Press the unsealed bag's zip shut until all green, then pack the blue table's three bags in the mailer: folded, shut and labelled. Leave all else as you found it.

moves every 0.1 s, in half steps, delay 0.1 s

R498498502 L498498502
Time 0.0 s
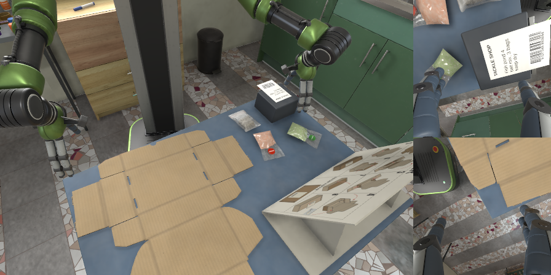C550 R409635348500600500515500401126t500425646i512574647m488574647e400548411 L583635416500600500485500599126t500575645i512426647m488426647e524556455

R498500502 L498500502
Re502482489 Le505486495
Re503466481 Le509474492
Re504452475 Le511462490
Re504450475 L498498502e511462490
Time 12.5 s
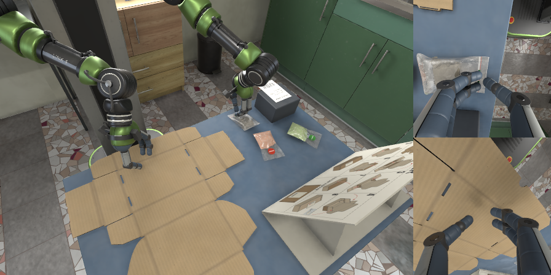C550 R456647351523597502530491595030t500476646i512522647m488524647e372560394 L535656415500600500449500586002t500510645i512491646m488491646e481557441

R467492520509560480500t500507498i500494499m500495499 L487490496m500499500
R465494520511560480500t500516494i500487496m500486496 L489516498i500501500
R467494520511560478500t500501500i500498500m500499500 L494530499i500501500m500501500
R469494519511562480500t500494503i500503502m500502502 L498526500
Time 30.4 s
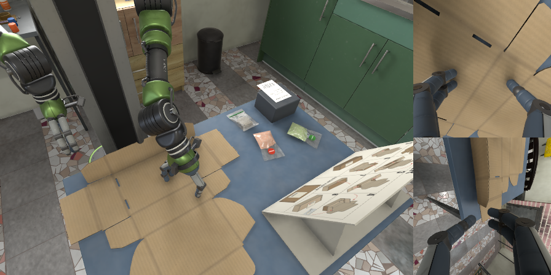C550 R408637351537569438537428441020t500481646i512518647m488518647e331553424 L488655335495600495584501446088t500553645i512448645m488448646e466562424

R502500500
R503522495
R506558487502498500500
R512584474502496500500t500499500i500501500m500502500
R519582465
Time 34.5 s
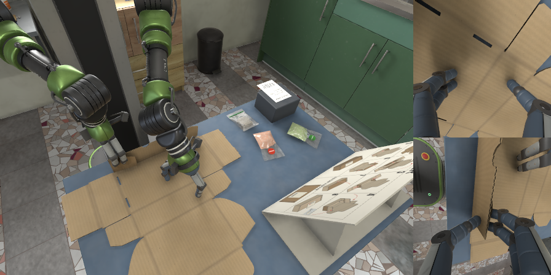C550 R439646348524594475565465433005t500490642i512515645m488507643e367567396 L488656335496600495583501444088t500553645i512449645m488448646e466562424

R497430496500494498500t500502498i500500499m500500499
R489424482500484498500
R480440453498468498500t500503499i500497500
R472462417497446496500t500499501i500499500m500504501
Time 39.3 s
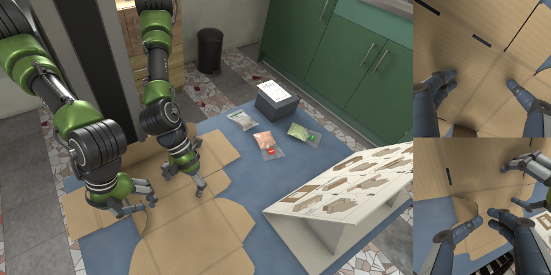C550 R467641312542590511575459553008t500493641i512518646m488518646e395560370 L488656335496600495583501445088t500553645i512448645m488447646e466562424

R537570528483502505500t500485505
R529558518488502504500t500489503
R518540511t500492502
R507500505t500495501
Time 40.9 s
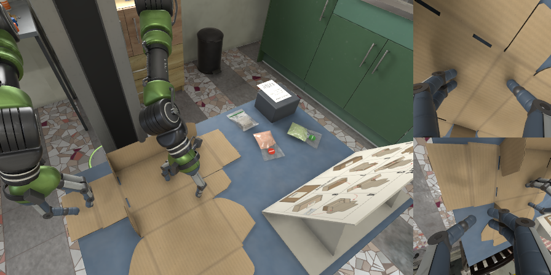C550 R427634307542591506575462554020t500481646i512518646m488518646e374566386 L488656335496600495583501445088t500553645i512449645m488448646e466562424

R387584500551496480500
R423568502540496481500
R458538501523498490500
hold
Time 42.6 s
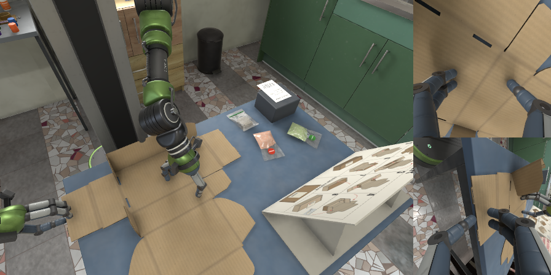C550 R411656309563567539557425535020t500481646i512518646m488518646e374562367 L488656335496600495583501445088t500553645i512449645m488448646e466562424

R516468510487500522500
R520460513484500527500t500503499
R527454516481500531500t500505499
R531454519481500533500t500506499
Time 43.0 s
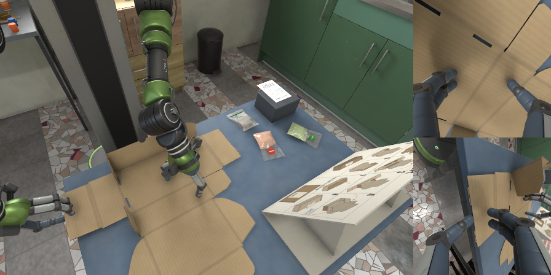C550 R412652310556575535564434540024t500477646i512518646m488518646e374564374 L488656335496600495583501445088t500553645i512449645m488448646e466562424

R536458523479500534500t500507499
R536460521481500531500
R534468521482500527500
R529476516487500522500
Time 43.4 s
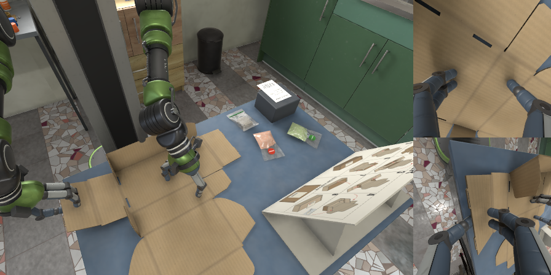C550 R417645313540588525575453546019t500482645i512518646m488518646e374566383 L488656335496600495583501445088t500553645i512449645m488448646e466562424

R520488511492500513500t500501499
R511494504
hold
Rt500501500
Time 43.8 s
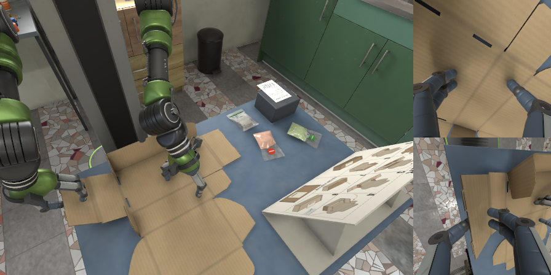C550 R421642315531593519579464549019t500482645i512518646m488518646e374566385 L488656335496600495583501445088t500553645i512449645m488448646e466562424

Rt500501500
Rt500500501
R504498501503500493500t500494500i500505500m500505500
R507492505509500478500t500493500
R513484508511500468500t500494499
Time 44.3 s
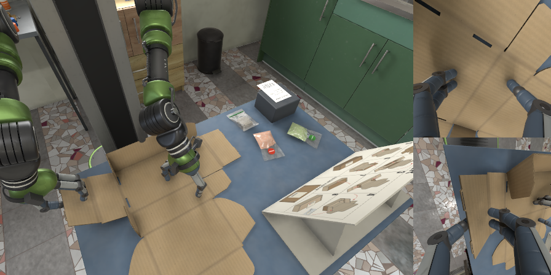C550 R421641315533592520579462549024t500479646i512520646m488520647e374566385 L488656335496600495583501445088t500553645i512449645m488448646e466562424

R518474513510498464500t500497499
R528464520505498471500
R539452526499498480500t500501500
R550446532494500489500t500502500
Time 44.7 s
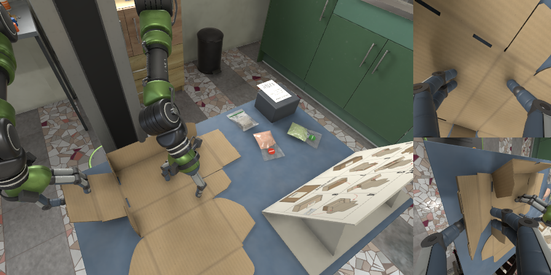C550 R424637318549584525569445547033t500473645i512522646m488523647e372566388 L488656335496600495583501445088t500553645i512449645m488448646e466562424

R559446537491500493500
R564452542491500493500t500503500
R568462544491500493500t500503500
R570474545491500491500t500504500
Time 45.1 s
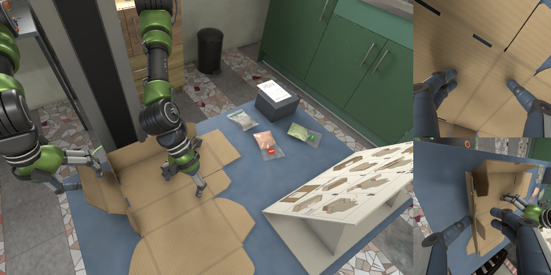C550 R434628324553583520567445550032t500474645i512522646m488523647e370567393 L488656335496600495583501445088t500553645i512449645m488448646e466562424

R572484547491500491500
R568492546491500493500
R561498539493500495500
R538496522495500495500t500502500
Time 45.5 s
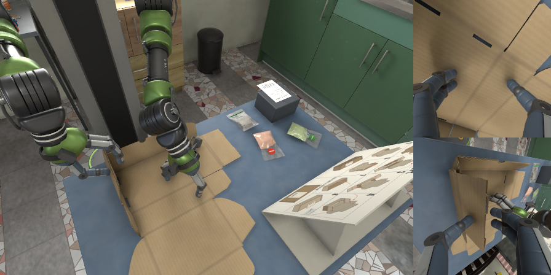C550 R446625332556581515565445553030t500476645i512523646m488523647e368567396 L488656335496600495583501445088t500553645i512449645m488448646e466562424

R509490503497500496500
R475476482
R444462465
R432458458
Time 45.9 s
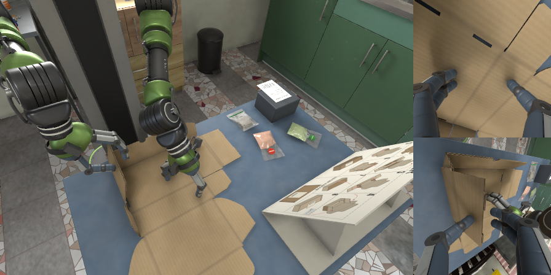C550 R447622332557581514564445554029t500477646i512522646m488523647e367567396 L488656335496600495583501445088t500553645i512449645m488448646e466562424

R437462462
R457474473t500500499
hold
Rt500499500
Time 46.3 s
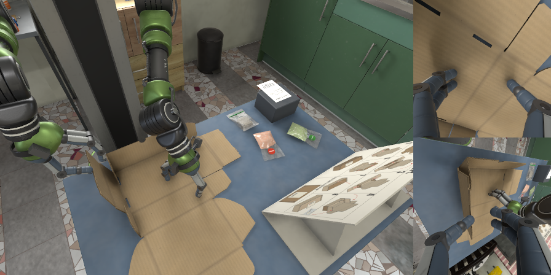C550 R437616326558580514564445554028t500477645i512522646m488523647e367567398 L488656335496600495583501445088t500553645i512449645m488448646e466562424

hold
Rt500499501
hold
R500496498t500495500i500505500m500504500 L498520512t500493501i500507502m500508500
R497472496496494503500t500490500i500511500m500510500 L498488512t500481500i500515501m500517500
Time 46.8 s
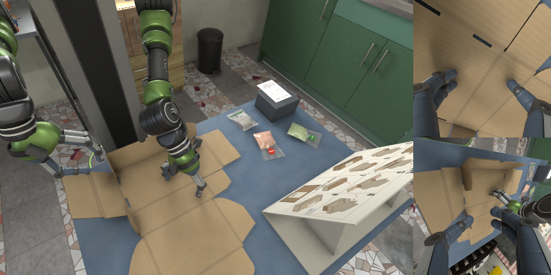C550 R436616326557581514564445554030t500476646i512523646m488523647e367567398 L488656335496600495583501445088t500553645i512449645m488448646e466562424

R497450494493486505500i500510500 L500450512t500467497i500525500m500526498
R509454503484466511500t500494500 L501412508t500460491i500532496m500530495
R525476514478450516500 L501386506496496501500t500465488i500531493m500530493
R536498524471438521500 L499392516496488503500t500473489i500528492m500527492
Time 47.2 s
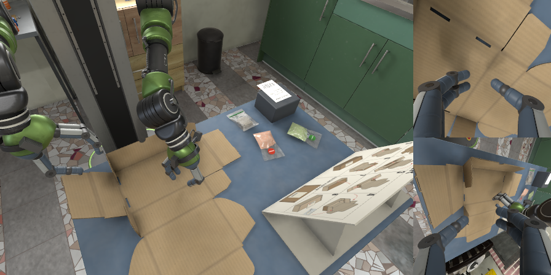C550 R437610325553584516559451564049t500467646i512533646m488532647e367567397 L488647336496600494584500446025t500518640i512476644m488477644e465564429

R543508527469434523500 L501408528495476507500t500509507i500497504m500496504
R545510527469432523500 L506434548494458511500t500514511i500493506m500493506
R542510524471438521500 L507456558492448513500t500507507i500497504m500497504
R529506516480458513500 L505478546493458509500t500503502i500499501m500499501
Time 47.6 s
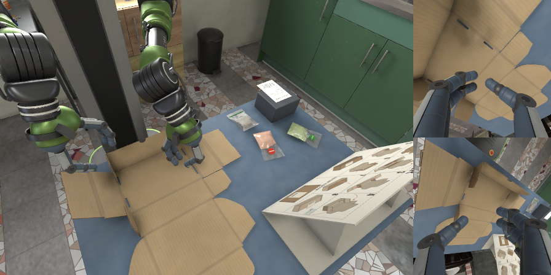C550 R443611329534592517535470589050t500466646i512533646m488533647e368567395 L489632341493599490591502459016t500516644i512483645m488483645e465565437

Lt500503501i500499501m500498501
R503500504
Lm500498501
hold
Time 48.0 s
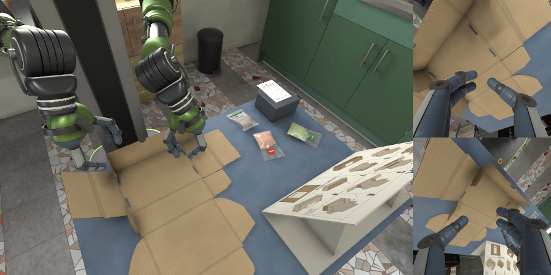C550 R446612330528595515523478595050t500466646i512533646m488533647e369567394 L489630345492599487596504473019t500518645i512483646m488482646e464566442

R505504505494490503500 L500496514498488502500
R518512513485470510500 L505492542493462509500
R532520523479450518500 L507490570488436516500
R539528528473438521500 L510488588487420518500
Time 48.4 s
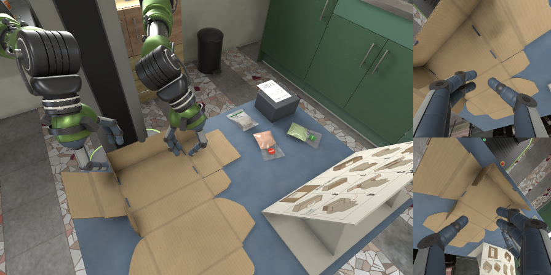C550 R447613331524596513515483597050t500466646i512533646m488533647e369567394 L489630348491598484598506484020t500519645i512482646m488482646e464566444

R539538528473440521500 L509488592487414520500
R534556523476448516500 L509488592487414520500
R525580516482462511500 L508488590487414520500
R514606510489476506500 L508488588487414520500
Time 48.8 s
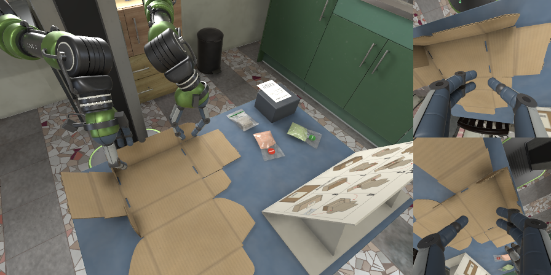C550 R453620335509599504483497599050t500466646i512533646m488533647e371567394 L491628363491595471593519531020t500519645i512482646m488482646e462567456

R505628505494488503500 L506490586487414520500
R500640502 L504496585485414521500
R498636502 L499502579481416519500
R498616502 L494510574477418520500
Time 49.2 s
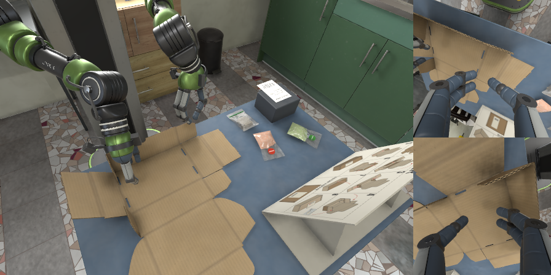C550 R455642336506600502475500597050t500466646i512533646m488533647e372567393 L492626377497591460564533570020t500519645i512482646m488482646e458565468

R498588502 L489518569473418519500
R498560502 L482528564469420519500
R498536500 L479536560466420518500
R496522503i500499501 L475540557464420518500
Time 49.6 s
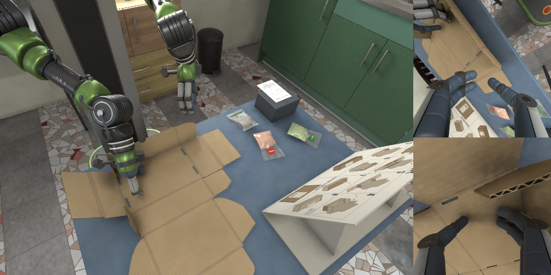C550 R455655336506600501475500597050t500467645i512534645m488533647e377566390 L490629388510584447522550584020t500519645i512482646m488482646e452562481

L476542553462420518500
Rt500499500i500498502 L476544551462420518500
L481540544466430516500
Rt500499501i500498503 L485528533476448512500
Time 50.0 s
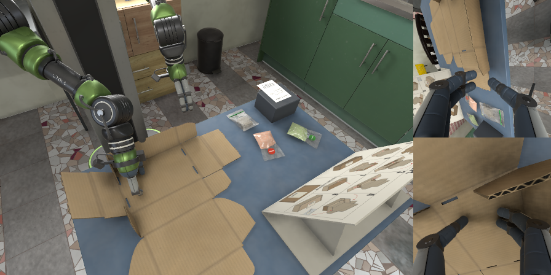C550 R455655336506600501475500597050t500466645i512534645m488532646e378566390 L487636397529573439479567571020t500519645i512482646m488482646e448556494

Rm500501501 L491516518485470508500
Rt500499501 L497508507495486505500
Rm500501500
hold
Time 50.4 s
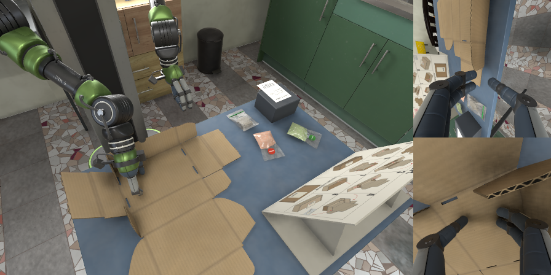C550 R455655336506600501475500597050t500466645i512533646m488532647e378566390 L485639401537569438464572559020t500519645i512482646m488482646e449553500

Ri500498503 L501500496500500500500
hold
Rt500499501
hold
Ri500499503
hold
L503502493
Ri500499503
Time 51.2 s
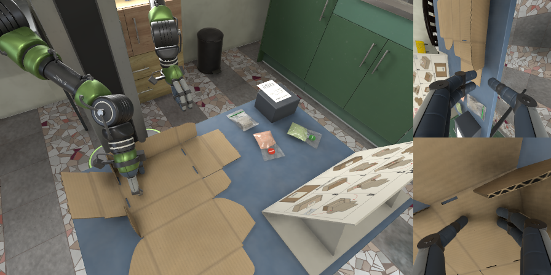C550 R455655336506600502475500597050t500466646i512533646m488533647e378566390 L485639401537569438464572559020t500519645i512482646m488482646e449553500

L503502493
Rt500499500
hold
hold
L510536488
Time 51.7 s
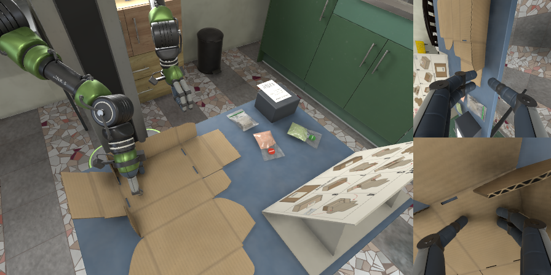C550 R455655336506600502475499597051t500466646i512533647m488533647e378566390 L485639400537569438464572559020t500519645i512482646m488482646e449553499

L519568477t500502500i500498500m500498500
L526578461
Ri500500503 L530560450502500502500m500499500
L535532440
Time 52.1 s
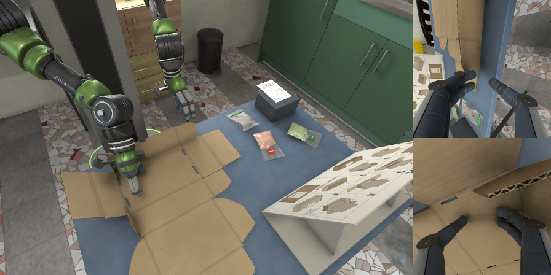C550 R455655336506600502475499597051t500465645i512532647m488533647e378566390 L488649396538569438464572559023t500520645i512481647m488481647e449557493

L538514437505500503500t500505500i500495500m500495500
L531500440509500505500i500494500
Ri500501502 L524496447511500506500i500494500
L513492453515500508500t500508500i500487500m500491500
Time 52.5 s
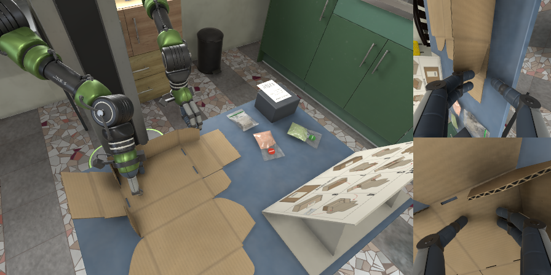C550 R455655336506600502475499597051t500465645i512533647m488533647e378566390 L494651387536572440463570561030t500525645i512478646m488477647e451561482

L506492461516500510500i500487500m500493500
L499492466518500509500i500487500
L493494471518500509500i500491500
L489494471516500510500m500499500
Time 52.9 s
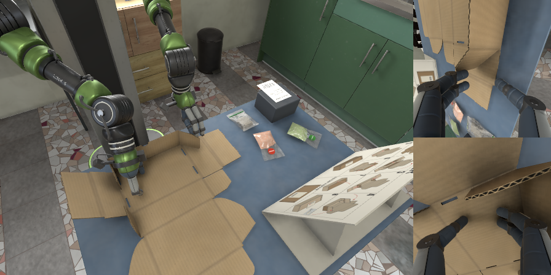C550 R455655336506600502475499597050t500466645i512533646m488533647e378566390 L494650381532578447459562567046t500532645i512467646m488470647e454564474

L487494472516500510500t500505500i500491500m500495500
L486496476516502512500m500495500
L484496478518506509500m500495500
L482496479516508510500
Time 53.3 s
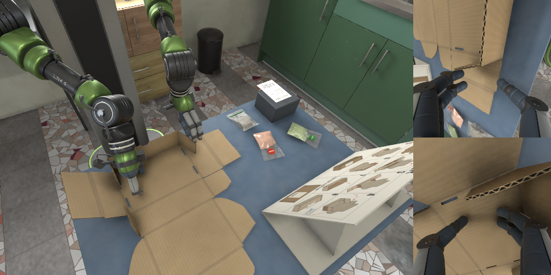C550 R455655336506600502475499597050t500466645i512533646m488533647e378566390 L492649377527585455456553573056t500536645i512460646m488466647e458565467

Ri500500503 L478496479516508510500i500499501
Rt500499501 L472496478516510510500i500501501
L466494479515510508500t500496500i500502501m500504500
L462494480513510508500t500495500i500511500m500505500
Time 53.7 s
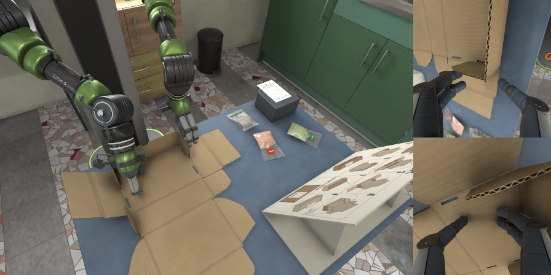C550 R455655336506600502475499597050t500466646i512533646m488533647e378566390 L488648374521590461458544579058t500536645i512458647m488464647e460566461

L461494482513510506500i500512500m500505500
L467496485509510505500t500499500i500500499m500501500
L472496488507510503500t500490498i500505499m500508499
L476496490502508502500t500477493i500514497m500518496
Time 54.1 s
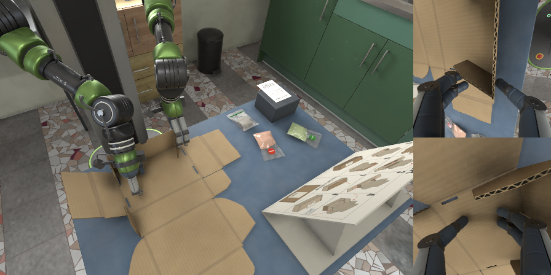C550 R455655336506600502475499597050t500466646i512534647m488533647e378566390 L482647372516593466461537584048t500532645i512465647m488469647e462567457

L478496489502508502500t500467487i500525494m500527492
Rt500498500 L482494489t500470487i500523493m500522492
L486494490500506502500t500476489i500522493m500519493
L491494491500504500500t500484495i500516495m500514496
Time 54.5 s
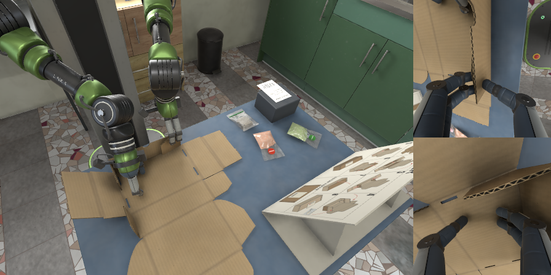C550 R455655336506600502475499597051t500465646i512532647m488533647e378566390 L478647371514593467464536586002t500507637i512485642m488491641e462567456

L489494492500506500500m500515495
L486494490t500484493i500516494m500516493
Ri500502502 L486496490498506500500t500485494i500515494m500515493
Rt500501500 L484496488t500489497i500510497m500511496
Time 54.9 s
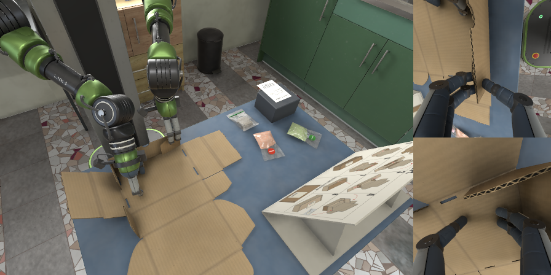C550 R455655336505600502475499597051t500465645i512532646m488533647e378566390 L477646371513594468466535587001t500507640i512486644m488493642e462567456

Ri500503503 L484496486498506502500t500492498i500506498m500505499
L486496488t500496499i500503499m500501500
Ri500505503 L490496489498504500500t500498500i500502499m500501500
Rt500502500i500506503 L492498489t500499500i500501500m500501500
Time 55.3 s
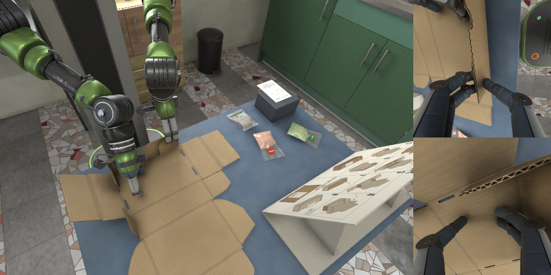C550 R455655336505600502475500597050t500465645i512530646m488533647e378566390 L475646371512594467468535588003t500508642i512484645m488492644e462567456

Ri500507503 L494498491t500500499i500500499m500500499
Ri500508503 L496500490t500501499i500499500m500499499
L498500488t500501499i500498500m500497500
Ri500508504 L500500488t500502499i500496500m500496500
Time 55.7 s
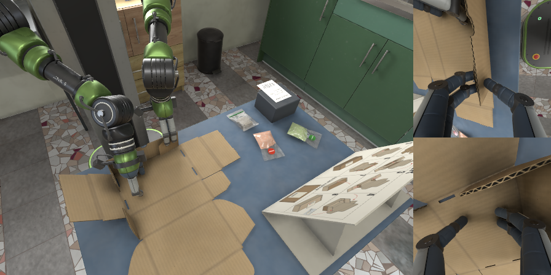C550 R455655336506600502475500597050t500465645i512531646m488533647e378566390 L474646369512593466469536588008t500511642i512483645m488491644e462567455

Rt500502501i500509504 L500498490
L501492494t500501500i500497500
Ri500510504 L500480498
Ri500510503 L498454502t500499499m500499500
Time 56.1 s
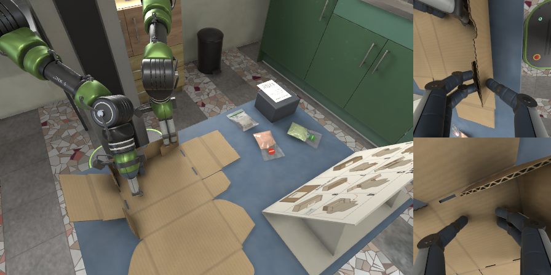C550 R455655335506600502475500597049t500466646i512531646m488533647e378566390 L474645368512593466469536588015t500515642i512478645m488488644e462567454

Ri500510503 L501432506500504500500t500506503i500497501m500495503
Rt500501500i500511503 L521428505500516500500t500495499i500507499m500503500
L549440500498532500500t500482493i500517495m500514495
Ri500511503 L586462492496552501500t500471484i500525490m500522489
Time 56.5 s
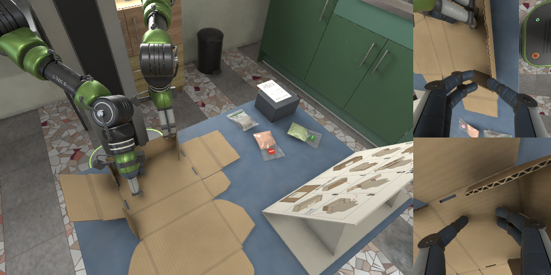C550 R455655335506600502475500597049t500466646i512531646m488533647e378566390 L476634369510593465473536589014t500515643i512480645m488487645e462567457

Ri500512503 L611480486494568501500t500509504i500498502m500492503
R495522507 L624494480494578499500i500490505
R497518507 L626506476494582499500
R500500510i500513503 L616520463492584501500
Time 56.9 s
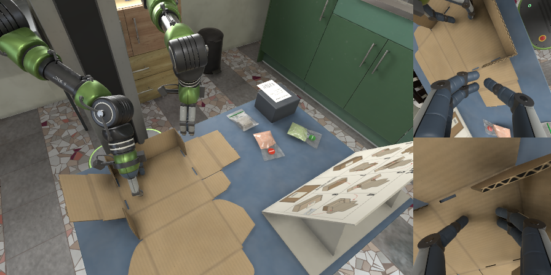C550 R455655335506600502475500597049t500466646i512532646m488533647e378566390 L493631366495592461508540591013t500515644i512485645m488486646e463567453

R507484515 L605532450490584504500t500502501
R529482528t500500499 L593546436488582504500
R551486538499500496500t500499500 L583556426487582506500
R564496546499500496500t500499500i500494498 L574562421487580506500
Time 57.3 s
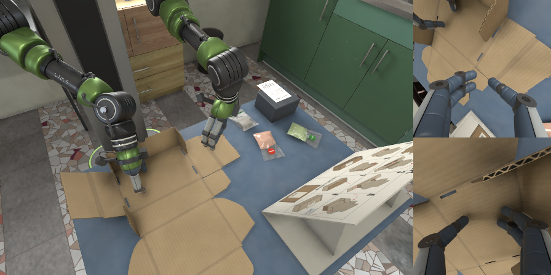C550 R458653338506600502475500597054t500467645i512543649m488533647e377566390 L510636357473589463548546575020t500519646i512482646m488482647e470566440

R566502546i500490498 L568562420487576508500
R550514534i500491498 L551548439491556506500
R530526522502500498500 L529528465494534503500
R510532511 L510510486
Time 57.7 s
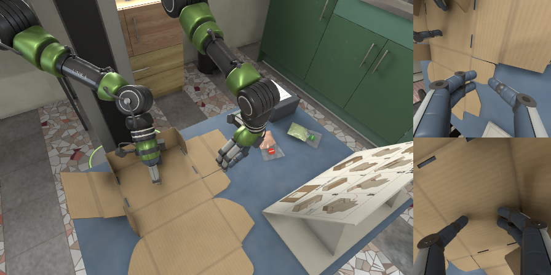C550 R468654345508600501475500597051t500466646i512535647m488533647e384565389 L521646345455585472571553547020t500519646i512482646m488482647e486557420

R501528506i500499500 L500502498498504498500
R497528505i500499501
hold
Ri500501502
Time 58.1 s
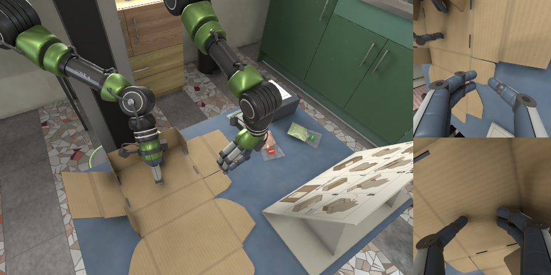C550 R469655345508600501475501597051t500465645i512533645m488533646e387565388 L521646345455585473573553544020t500519646i512482646m488482647e488555417

Rt500505500i500498502m500496500
Rt500509499i500494501m500493499
Rt500514497i500490500m500489498
hold
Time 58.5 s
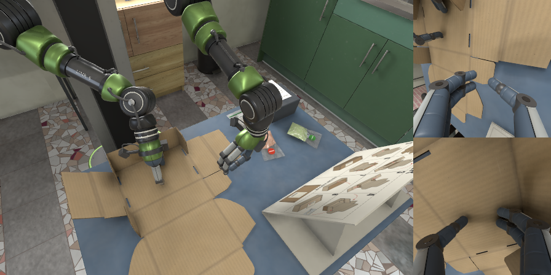C550 R469655345508600502475500597049t500466645i512534645m488530646e387565388 L521647345455585472572553544020t500519646i512482646m488482647e488555416

Rt500509499i500490501m500496500
Rt500501501i500494502m500502501 L500500502
Rt500497502i500496502m500505501 L500500502
Rt500495502i500497502m500505501 L500500502
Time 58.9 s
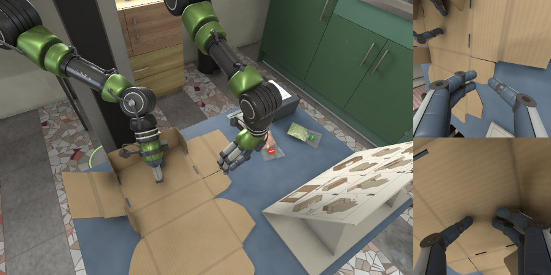C550 R469656345507600503475499597036t500475643i512533644m488524645e387565388 L521647345455585472572553544020t500519646i512482646m488482647e488555417

Rt500494502i500498502m500505501
Rt500493502m500505501
Ri500499503m500505501
Rt500492502m500505501
Rm500505501 L500510498
L499536494500502500500
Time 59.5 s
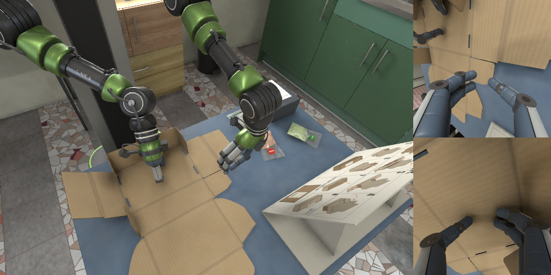C550 R469656345507600503475499597038t500475643i512532644m488527645e387565388 L521647345455585472572553544020t500519646i512482646m488482647e488555417

L494552491
Rm500504501 L490546489
L484528488
L482514487
